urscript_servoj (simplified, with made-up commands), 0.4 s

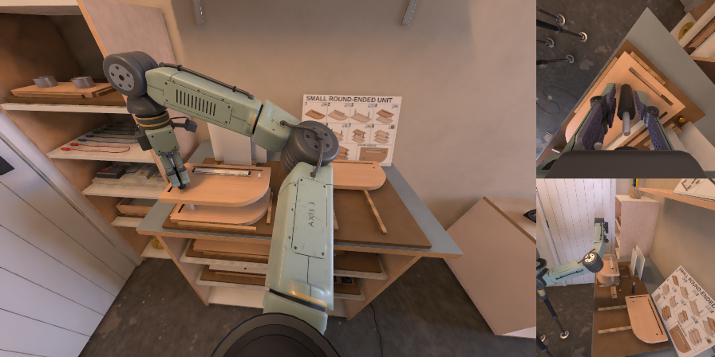R joints 13 109 -69 94 112 -109 -42, 603 291 178, 0 0 -100, 77 64 0, 31. Torso joints 599. Base. Head 5 40. Camera 241 7 489, 76 7 -64, 9 -100 0
servoj([0.2302, 1.9018, -1.1976, 1.6465, 1.9519, -1.8961, -0.7248])
rq_move(189)
set_torso([0.599])
set_base([0.000, 0.000, 0.0000])
set_head([0.0878, 0.6964])

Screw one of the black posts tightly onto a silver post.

servoj([0.2306, 1.9042, -1.1992, 1.6468, 1.9530, -1.8949, -1.6885])
